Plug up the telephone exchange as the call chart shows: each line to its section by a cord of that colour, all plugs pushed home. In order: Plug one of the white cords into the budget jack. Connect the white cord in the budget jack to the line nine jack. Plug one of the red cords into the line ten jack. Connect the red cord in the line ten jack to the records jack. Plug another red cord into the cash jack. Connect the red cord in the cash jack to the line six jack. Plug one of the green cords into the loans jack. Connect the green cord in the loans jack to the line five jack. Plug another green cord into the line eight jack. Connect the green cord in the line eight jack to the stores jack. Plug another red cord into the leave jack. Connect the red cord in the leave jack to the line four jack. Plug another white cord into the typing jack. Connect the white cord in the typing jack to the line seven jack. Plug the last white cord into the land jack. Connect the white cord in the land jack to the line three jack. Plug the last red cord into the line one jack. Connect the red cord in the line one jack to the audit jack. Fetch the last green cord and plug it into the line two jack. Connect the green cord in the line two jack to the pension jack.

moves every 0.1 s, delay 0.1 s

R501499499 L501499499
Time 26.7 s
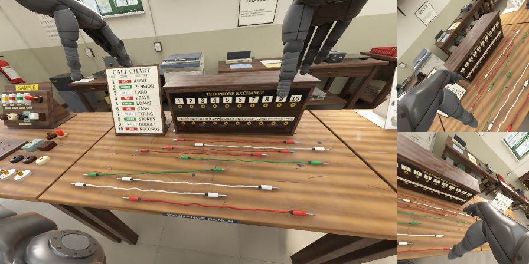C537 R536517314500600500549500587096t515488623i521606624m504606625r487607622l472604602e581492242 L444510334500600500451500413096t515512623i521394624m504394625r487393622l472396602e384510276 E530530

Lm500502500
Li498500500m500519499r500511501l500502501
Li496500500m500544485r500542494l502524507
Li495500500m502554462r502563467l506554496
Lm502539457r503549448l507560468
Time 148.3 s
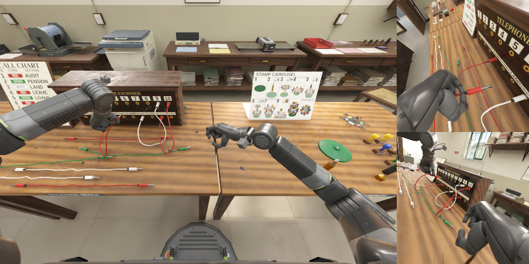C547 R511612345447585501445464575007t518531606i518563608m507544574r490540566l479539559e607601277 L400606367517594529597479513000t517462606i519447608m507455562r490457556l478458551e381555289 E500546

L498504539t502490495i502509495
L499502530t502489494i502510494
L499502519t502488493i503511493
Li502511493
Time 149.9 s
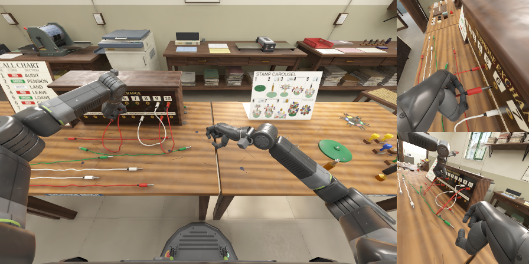C547 R511611345447585501445464575007t518531606i518563608m507544574r490540566l479539559e607601277 L399607385513592537597480516000t517462607i519447608m507454562r490457555l478458550e390556297 E500546

L499499499505500500500
L499499499504500500500
hold
hold
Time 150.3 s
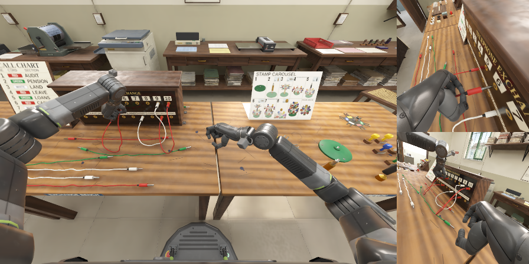C547 R511611345447585501445464575007t518531606i518563608m507544574r490540566l479539559e607601277 L399607385513590541597479515000t517462607i519447608m507454562r490457555l478458550e388557296 E500546

L501498503
L501498506499501500500
L501497508
L500498507
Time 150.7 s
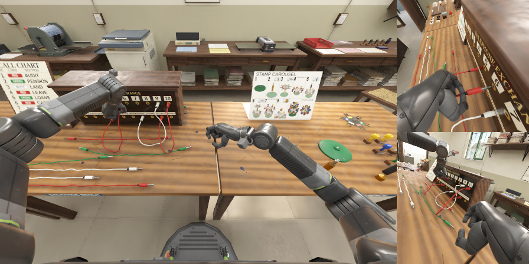C547 R511611345447585501445464575007t518531606i518563608m507544574r490540566l479539559e607601277 L399607387513590541597479515000t517462607i519447608m507454562r490457555l478458550e390557297 E500546

L500498504500500500500
hold
hold
hold
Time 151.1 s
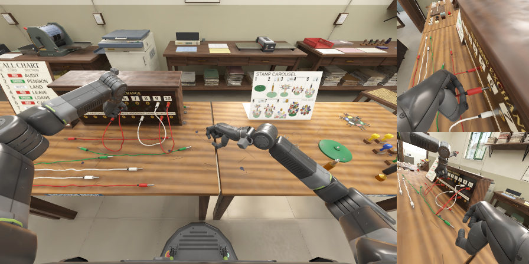C547 R511611345447585501445464575007t518531606i518563608m507544574r490540566l479539559e607601277 L399607389513591540597479514000t517462607i519447608m507454562r490457555l478458550e391557298 E500546

hold
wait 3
L501499501
L501499503499500500500
L502498506
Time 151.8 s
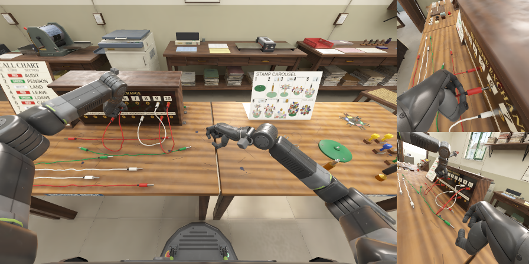C547 R511611345447585501445464575007t518531606i518563608m507544574r490540566l479539559e607601277 L399607389513591540597479515000t517462607i519447608m507454562r490457555l478458550e392557299 E500546

L502498507
L502498509t501492496i501507496
L502498510t502491495i502508495
L502497511t502490494i502509494
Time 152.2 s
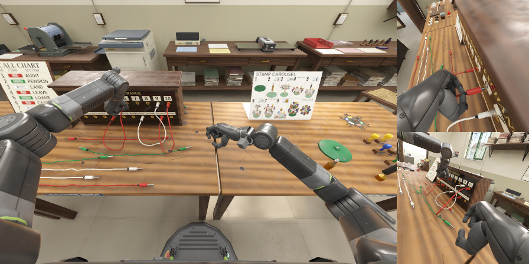C547 R511611345447585501445464575007t518531606i518563608m507544574r490540566l479539559e607601277 L399607393513591539597480515000t516462606i519446608m507454562r490457555l478458550e395557302 E500546

L502497512501500500500t503489494i502511494
L502498512t503487493i501512492
L502498511t504486492i501513491
L502498508
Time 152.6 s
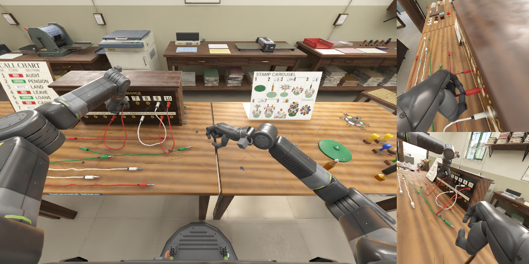C547 R511611345447585501445464575007t518531606i518563608m507544574r490540566l479539559e607601277 L399607396513591539597479515000t514461606i519446608m507454562r490457555l478458550e399557304 E500546

Li503513492
hold
hold
L502499508
L502501511
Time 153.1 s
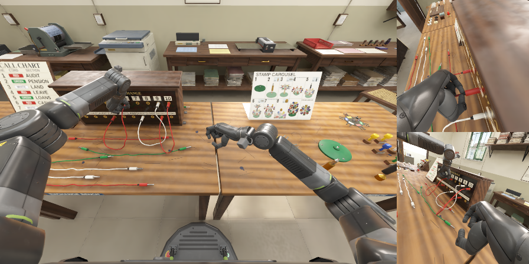C547 R511611345447585501445464575007t518531606i518563608m507544574r490540566l479539559e607601278 L399607396513591540597479516000t514461606i519446608m507454562r490457555l478458550e399557305 E500546

L503501511
L503500512
hold
hold
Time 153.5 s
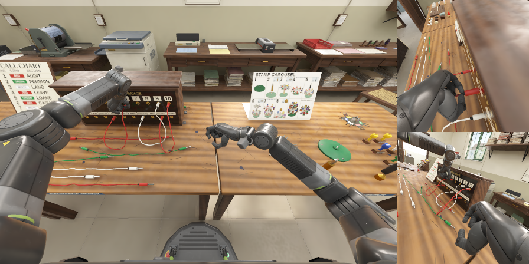C546 R511611345447585502445464575007t518531606i518563608m507544574r490540566l479539559e607601279 L399608398513591539597480516000t513461605i519446608m507454562r490457555l478458550e401557307 E500546

L502502507e501496501
L502504503t506488493m500501501r500500501
L502504502t506492496i502508495m500501503r500501502l501500501
L502503502t505501500i500499499m500502507r500501503l501501503
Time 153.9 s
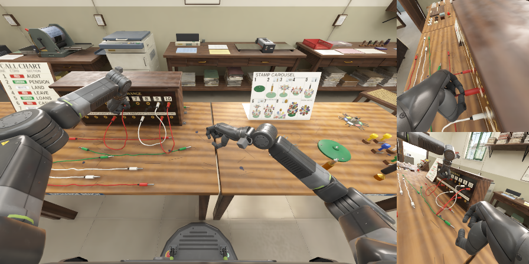C546 R511612345447585501445464575007t518531606i518563608m507544574r490540566l479539559e607601278 L398608397513591540597480516000t513461605i519446607m507455563r490457556l478458550e399557305 E500546

L502502502t504507503i499492501m500501507r500502508l501502507
L502500500t503508503i498491501m500500506r500501505l501502505
R503499500 L500496493t502508502i498492501m499500506l500501502
R505499499 L499489483t501503499i499497500r500500502l500500502
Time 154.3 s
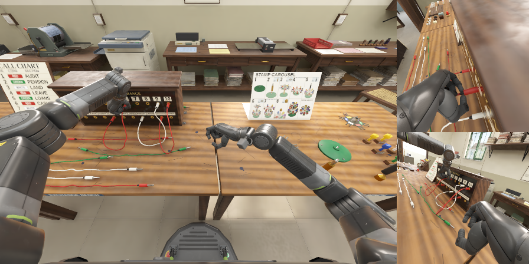C547 R511612345447585501445465575007t518531606i518563608m507544574r490540566l479539559e607601276 L399609396513591540597479515005t517468607i518438608m507456571r490459563l479460557e398557303 E500546

R507498498 L498485474t500500499i500501500m500500502
R509498498 L498485467i500501500r500500502
R510499499 L498485457i500501500r500500502l501500501
R511500500 L500485447e466493467
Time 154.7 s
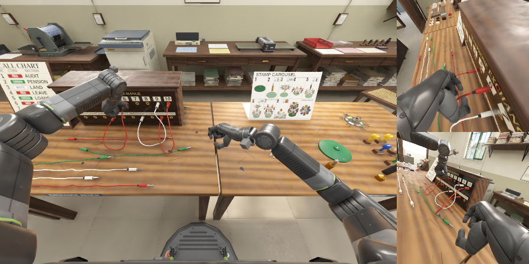C547 R514612345447585501445464575007t518531606i518563608m507544574r490540566l479539559e610600275 L398604385513591540597480515007t518469606i518437608m506457574r490459565l478460558e386555294 E500546

R513499500 L507486441500503500500r500501501l500500501e465493461
R515499500 L517491443501507500500e472496465
R517499500 L533499455502514501500
R519499500 L548508468503520501500
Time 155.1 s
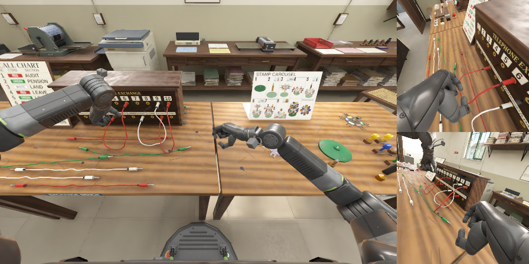C547 R520611345447585501445464575007t518531606i518563608m507544574r490540566l479539559e614597273 L403599362515590541598480508007t518469606i518437608m506456574r490460566l478460559e375553280 E500546

R520499500499500500500 L558515479503524501500
R521500501 L559517485504525502500
R521500501 L559517488504525502500e507506511
R521499500 L559517487504526501500
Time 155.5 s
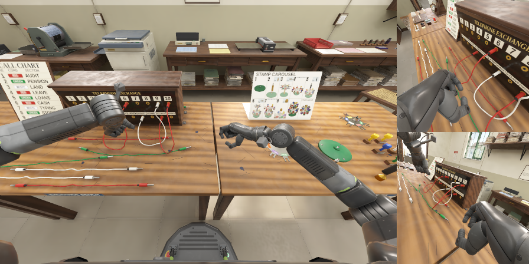C547 R528612346447585501445465576007t518531606i518563608m507544574r490540566l479539559e618594269 L426605354526588539595483474007t518469606i518437608m506456574r490460566l478460559e377557282 E500546

R521499499 L559517487505525501500
R521499500 L559518487505525502500
R521500500 L559517488505525502500e519512520
R521500500 L559517488505525501500e521511520
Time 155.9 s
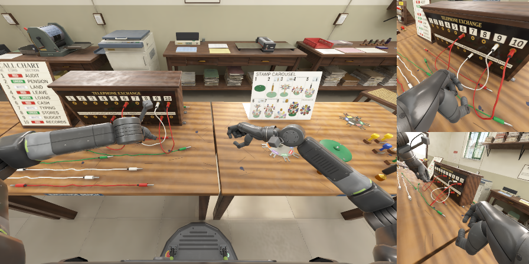C547 R536611346447585501445465576007t518531606i518563608m507544574r490540566l479539559e621591266 L451612350536587533580489441007t518469606i518437608m506456574r490460566l478460559e383562290 E500546

R520499500500501500500 L559517488505526501500e523514519
R518499500 L558517488505525502500e525514520
R516499500 L558518489505525502500e528514520
R515499500499500499500 L554521494504524501500e527514517
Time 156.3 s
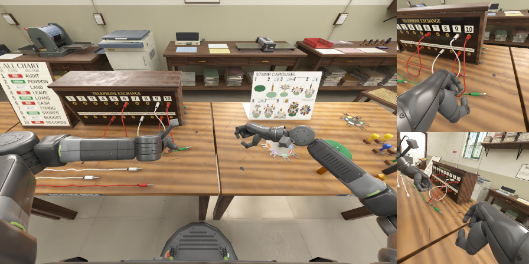C547 R544612346447585501446465576007t518531606i518563608m507544574r490540566l479539559e624589262 L476620345544586524554496416007t518469606i518437608m506456574r490460566l478460559e393567299 E500546

R514499500 L539529508503519501500e522514512
R512499500 L516536522503513501500e512514504
R509500500 L484536526e493510492
R508499500 L457531521500502499500e475505480
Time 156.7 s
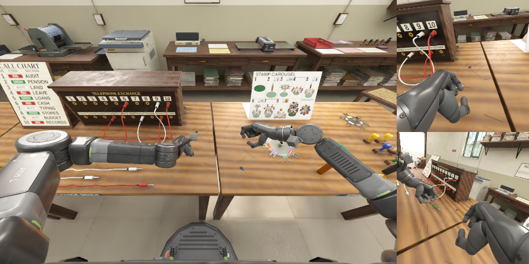C547 R550612347448585500445466577007t518531606i518563608m507544574r490540566l479539559e625587260 L490633349548586516531501405007t518469606i518437608m506456574r490460566l478460559e398573301 E500546

R506498499 L444523513500500499500e466499474
R505498499 L447516505e468497474
R504499499 L460510501e478497480
R504500499 L474506500
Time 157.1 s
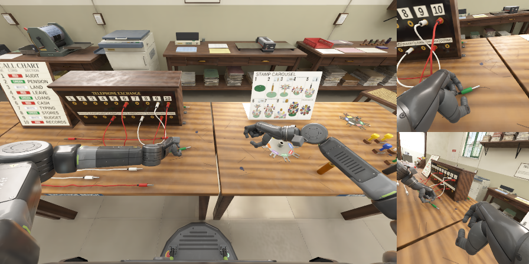C547 R553611347448585500445466577007t518531606i518563608m507544574r490540566l479539559e626587260 L470642354548586516531500405007t518469606i518437608m506456574r490460566l478460559e387572291 E500546

L487502500
L495501500
hold
hold
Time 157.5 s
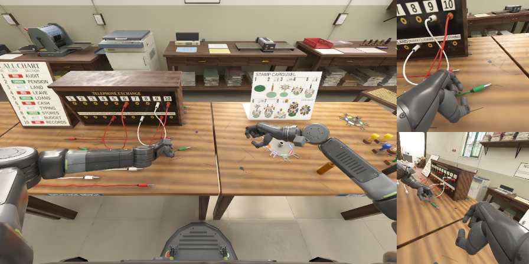C547 R554612347448585500445466577007t518531606i518563608m507544574r490540566l479539559e626587259 L465644354548586516531500405007t518469606i518437608m506456574r490460566l478460559e385572289 E500546

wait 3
R498498499
L499499500
hold
hold
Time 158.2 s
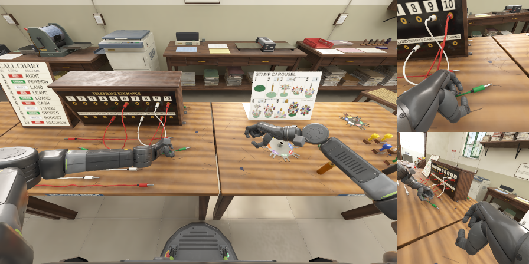C547 R554612347448585500445466577007t518531606i518563608m507544574r490540566l479539559e626587260 L465644354548586516531500405007t518469606i518437608m506456574r490460566l478460559e385572289 E500546

L507504506
L514508512500501500500
L516512512
L511513509
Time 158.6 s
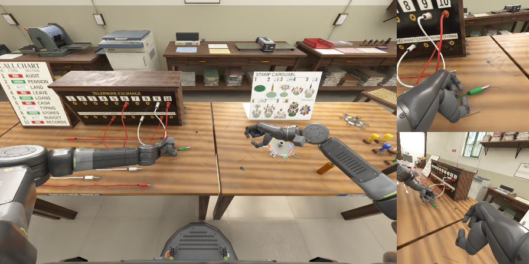C547 R554612347448585500445466577007t518531606i518563608m507544574r490540566l479539559e626587260 L469647358548586516530500405007t518469606i518437608m506456574r490460566l478460559e389574293 E500546

L506513504
L501512501500500500500
hold
L499502499
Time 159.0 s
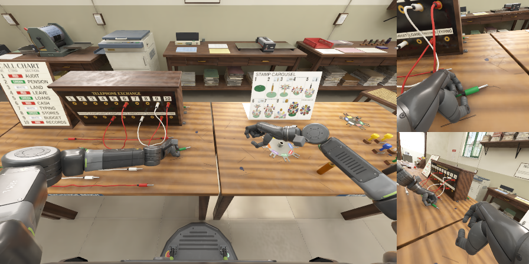C547 R554612347448585500445466577007t518531606i518563608m507544574r490540566l479539559e626587260 L471651359549586516530500405007t518469606i518437608m506456574r490460566l478460559e392578294 E500546

Lt499498500i500502500
Lt500496500i501505500
hold
Lt499497500i500505500
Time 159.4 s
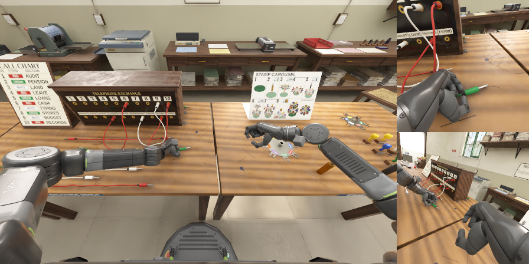C547 R554612347448585500445466577007t518531606i518563608m507544574r490540566l479539559e626587260 L471651359548586516530500405002t518466606i519441607m506456574r490460566l478460559e392578294 E500546

Li500504500
Lt499498501i500504501
Lt499502500i500500501
Lt500498499i501503499m500500499r500500499l501500499
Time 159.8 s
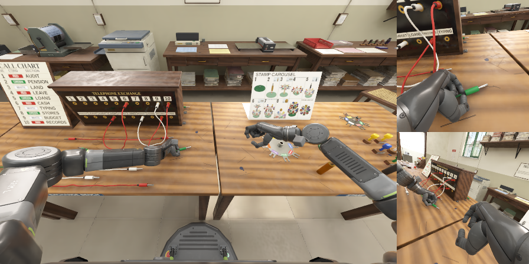C547 R554612347448585500445466577007t518531606i518563608m507544574r490540566l479539559e626587260 L471651359549586516530500405000t518465606i519445608m507456574r490460566l478460559e392578294 E500546

Lt500494497i501506497m500500497r500500497l501500497
Lt500491496i501508495
Li501507496m500500497r500500497l501500497
L499498499m500500497r500500497e500495502
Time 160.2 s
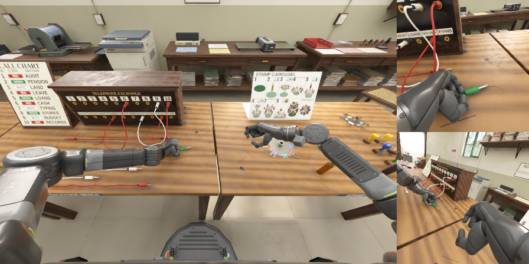C547 R554612347448585500445466577007t518531606i518563608m507544574r490540566l479539559e626587260 L471651359548586516530500405000t518463605i519446607m507456571r490460563l479460556e392578294 E500546

L498494499m500500497l500500498
L499488499t500494497i501506497m500500497r500500497l500500498
L499482499t500496498i501504498m500500497l500500498
L500476499t500497499i501504499m500500497r500499497l500499498
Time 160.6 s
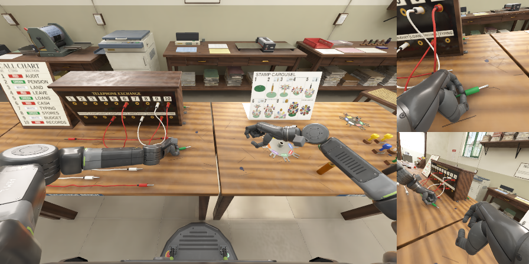C547 R554612347448585500445466577007t518531606i518563608m507544574r490540566l479539559e626587259 L471647359548586515530500405000t518463606i519446607m507456567r490460559l479460554e391575294 E500546

L499475500
L499483499m500499498l500499499
Lt500496498r500498499
hold
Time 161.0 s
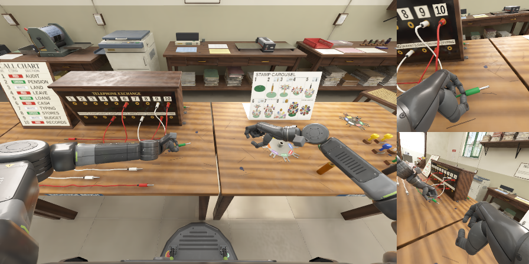C547 R554612347448585500445466577007t518531606i518563608m507544574r490540566l479539559e626587260 L470641359548586516530500405000t518464606i519446608m507455564r490459557l478459552e389571294 E500546

L500499500
hold
L498494495499497500500t500494498i500506497
R497499499 L493487487499491501500t501494497l500499499e495494498
R495499499 L487477476498484502500i501506497m500500499r499499499e493492496
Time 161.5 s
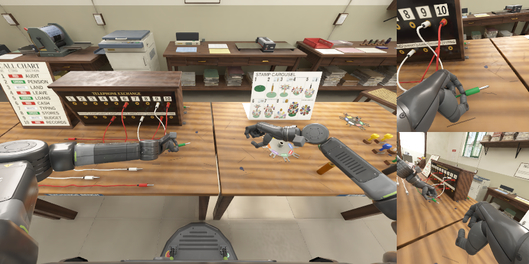C547 R553612347448585500445466577007t518531606i518563608m507544574r490540566l479539559e626587259 L469638357547587517535499407000t518463606i519446608m507455564r490458557l478459552e388570293 E500546

R494499499 L482469467497477502500t501493496i502507496e492491495
R494498499 L476468463495470503500t501491496i502508495e496493498
R493498499 L471474466493466504500t501490495i502509494e502496503
R492499499 L467483471492464506500t501489494i501510493e507499507
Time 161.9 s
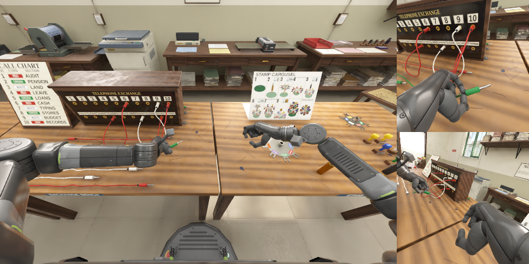C547 R551611347448585500445466577007t518531606i518563608m507544574r490540566l479539559e625587261 L460627344535590528569496427000t518463606i521447608m507455563r490457556l478458551e386567292 E500546

R491499499 L464490476491462506500t501488493i500511493e509502508
R491499499 L462497480490462506500t502487492i501512492e508504506
R490499499 L460501482489462506500e505506503
R489498499 L460503487490464506500e504504502
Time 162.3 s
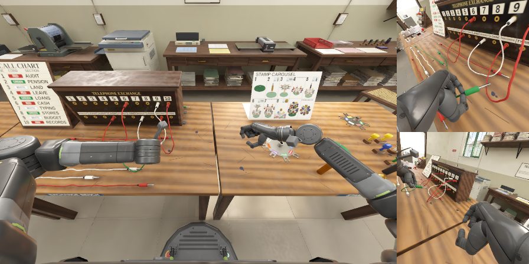C547 R547612346448585500445466577007t518531606i518563608m507544574r490540566l479539559e624588262 L444625335512595528596496473000t517462606i519447607m507455563r490457556l478458551e388568294 E500546

R488499499 L460506494490465506500t502487493e504494505
R488499499 L465511509492471505500e504489507
R489499499 L474516529495483503500e509494509
R490499500 L485517542498493501500t502489494i502511494e513500511
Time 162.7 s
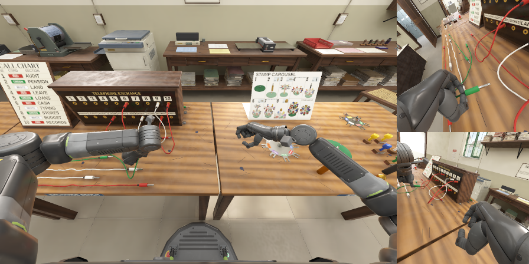C547 R543612346448585500445466577007t518531606i518563608m507544574r490540566l479539559e623589263 L429629338497598519599501512000t517462606i519447607m507455563r490457556l478458551e390566296 E500546

R491499500 L493510548t502488493i502512493
R491499499 L498503548t502487492
R492498498 L500500547i502513492
R493498498 L501500546
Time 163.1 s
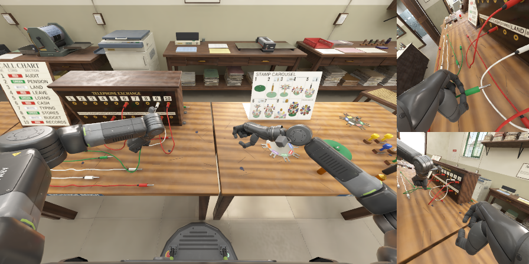C547 R539611346448585500445466577007t518531606i518563608m507544574r490540566l479539559e622590265 L427633357496598518599502515000t517463606i520447608m507455563r490457556l478458551e398567302 E500546

R494499499 L501499545502501500500e526498516
R495499499 L500499542505501500500e524498514
R495498499 L500499539508501500500e520500510
R496498498 L500500532509501500500e516501508
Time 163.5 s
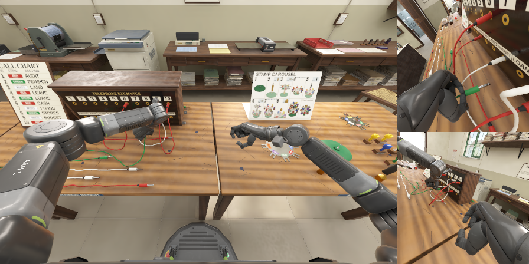C547 R537611346448585500445466577007t518531606i518563608m507544574r490540566l479539559e621591265 L427633375496597523599501515000t517463606i519447608m507455563r490457556l478458551e408566308 E500546

R497499498 L501501525509501500500e512503505
R498499499 L500500517507501500500
L500499508t502488494i502511494
Lt501492496i501507496r500500499
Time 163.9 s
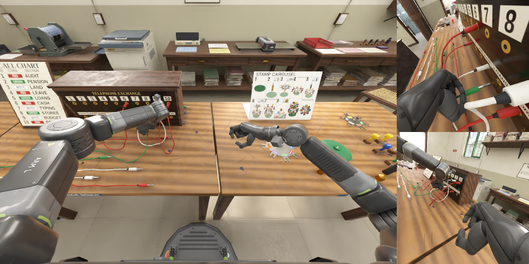C547 R536611346448585500445466577007t518531606i518563608m507544574r490540566l479539559e621591266 L427633384496595531599500514000t517463606i519447608m507455563r490457556l478458551e411567309 E500546

L500499499501500500500t501493497i501506497
hold
hold
hold
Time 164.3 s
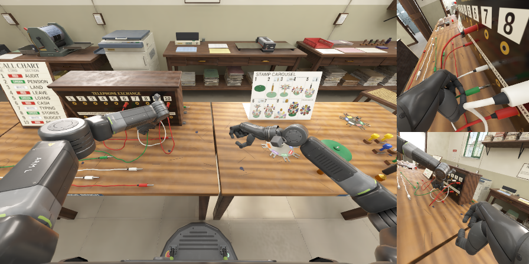C547 R537611346448585500445466577007t518531606i518563608m507544574r490540566l479539559e621591266 L427633384496595532599500514000t517463607i519447608m507455563r490457556l478458551e411567309 E500546

R499499499 L499499504498502500500
L498499509497504500500
L499499507
L499499502499501500500
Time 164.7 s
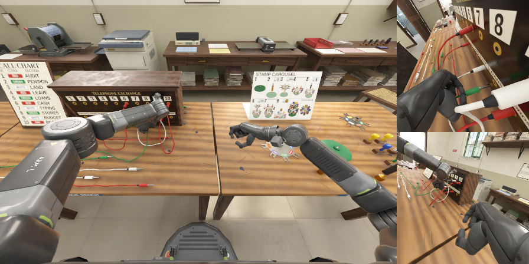C547 R536611346448585500445466577007t518531606i518563608m507544574r490540566l479539559e621591266 L427633386497595530599500510000t517463607i519447608m507455563r490457556l478458551e413567310 E500546

L499499499
hold
hold
L499499499504501500500
L499498499506501500500
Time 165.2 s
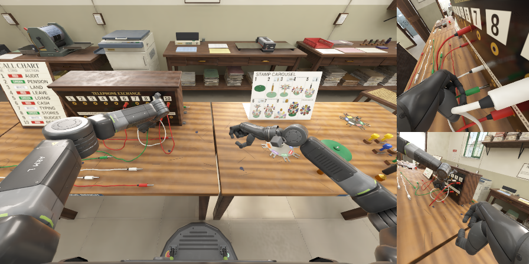C547 R536611346448585500445466577007t518531606i518563608m507544574r490540566l479539559e621591266 L427633386497595530599500510000t517463607i519447608m507455563r490457556l478458551e413567310 E500546

L499499499505501500500
hold
hold
hold
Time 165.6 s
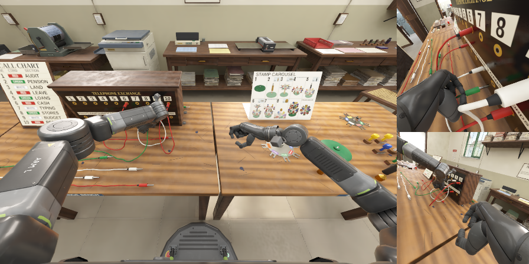C547 R536611346448585500445466577007t518531606i518563608m507544574r490540566l479539559e621591266 L427633386497594535600500509000t517463607i519447608m507455563r490457556l478458551e411567309 E500546

L500498503
L500497506
L500497508
L500498507
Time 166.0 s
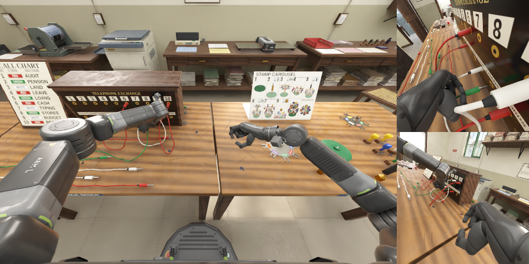C547 R536611346448585500445466577007t518531606i518563608m507544574r490540566l479539559e621591266 L426633388497594535600500509000t517463607i519447608m507455563r490457556l478458551e413567310 E500546

L500499504
hold
hold
hold
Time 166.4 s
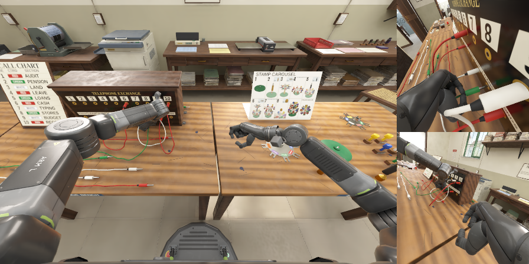C547 R536611346448585500445466577007t518531606i518563608m507544574r490540566l479539559e621591266 L427633390497594535600500509000t517463607i519447608m507455563r490457556l478458551e414567310 E500546

L499499501503500500500
L499499504506500501500
L500499506506500501500
L501498508505500500500
